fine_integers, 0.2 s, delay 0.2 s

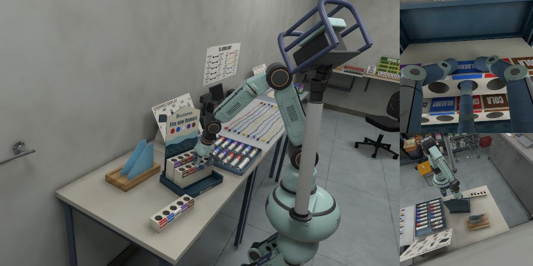R 415 146 110, 20 -2 -98, 74 66 13, 21, tips 0 -22 147, 20 9 147, -10 6 149. Base. Camera -112 1261 853, 40 -82 -41, -87 -48 11
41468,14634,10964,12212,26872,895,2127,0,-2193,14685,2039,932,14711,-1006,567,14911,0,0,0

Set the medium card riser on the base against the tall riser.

41488,14622,9596,12188,26862,906,620,0,-2012,14618,1767,1054,14649,-6,30,14413,3,16,0
